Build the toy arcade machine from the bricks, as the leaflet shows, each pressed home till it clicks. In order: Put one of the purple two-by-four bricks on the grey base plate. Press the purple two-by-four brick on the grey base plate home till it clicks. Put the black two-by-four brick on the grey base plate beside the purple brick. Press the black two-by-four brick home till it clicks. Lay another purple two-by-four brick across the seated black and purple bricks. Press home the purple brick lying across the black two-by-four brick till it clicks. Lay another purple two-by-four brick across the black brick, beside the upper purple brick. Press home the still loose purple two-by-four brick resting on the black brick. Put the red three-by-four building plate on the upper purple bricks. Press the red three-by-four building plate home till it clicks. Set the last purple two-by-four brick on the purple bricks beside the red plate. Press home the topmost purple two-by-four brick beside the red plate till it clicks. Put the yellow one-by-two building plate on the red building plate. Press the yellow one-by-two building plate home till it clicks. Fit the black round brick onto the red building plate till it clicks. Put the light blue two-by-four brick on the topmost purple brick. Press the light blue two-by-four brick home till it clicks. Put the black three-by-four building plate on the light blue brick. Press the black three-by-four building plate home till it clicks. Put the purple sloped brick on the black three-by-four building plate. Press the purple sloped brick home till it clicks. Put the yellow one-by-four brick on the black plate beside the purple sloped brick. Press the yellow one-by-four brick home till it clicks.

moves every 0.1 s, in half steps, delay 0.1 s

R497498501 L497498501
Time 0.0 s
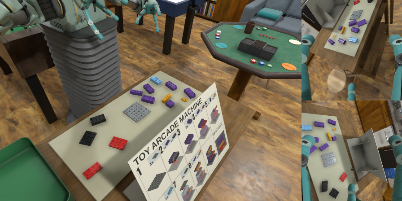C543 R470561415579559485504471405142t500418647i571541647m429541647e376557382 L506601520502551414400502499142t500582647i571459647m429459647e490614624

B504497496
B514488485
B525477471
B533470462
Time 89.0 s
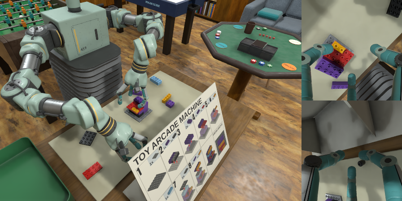C543 R498643332563578497422563504032t500476647i520512647m479512646e396606363 L484635389478597489418475449079t500548647i541476647m459476647e507583467

L478510522520528477500
L485514516518524481500
L491520511513518484500
L496522507508510491500
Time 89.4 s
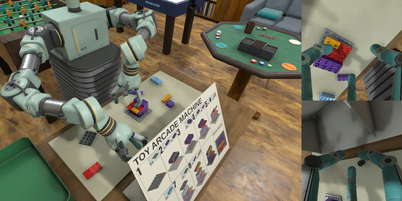C543 R497643332563578497422563504032t500476647i520512647m479512646e396606363 L481638393489599504408492461079t500548647i542476646m459476646e498579461

L497522505
R499496504 L498518506
L498514506
L498510506
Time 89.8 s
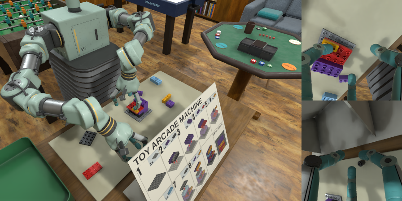C543 R498643333563578497422563504032t500476647i520512647m479512646e396606363 L481641393492600506407495464079t500548647i541477646m459476646e496580459

L497510505
hold
hold
L498508506i501500501
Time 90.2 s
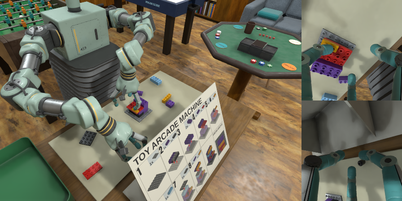C543 R497643333563578497422563504032t500476647i520512647m479512646e396606363 L481642393493600506407496464079t500548647i541476646m459476647e496580460

hold
Li502500502
R499500504 L499506504
R501516517 L499502504
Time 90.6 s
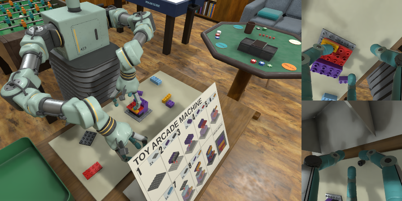C543 R497643333563578497422563504032t500476647i520512647m479512646e396606363 L481642393493600505407496464079t500548647i541476646m459476646e496580460

R500536529 L501498503
R499548531 L501492503
R499548523t500505500i496498500m503498500 L501486503i503499501
R499540516t500506500i496497500m504498500 L499474504
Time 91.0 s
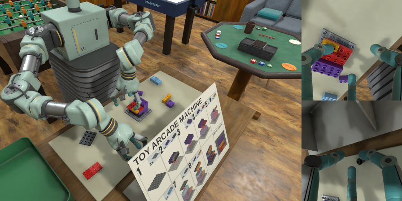C543 R498649336563578497422563504032t500476647i520512647m479512646e395609363 L481641393493600506407496464079t500548647i541476647m459476647e496580459

R499528509t500506500i495497500m504498500 L499466504i501499500
R498516506t500504500i495497500m504498500 L499460504i499500499
R498508503i497498500m504497500 L499464504
Rt500504498i496498498m504498498 L497476505
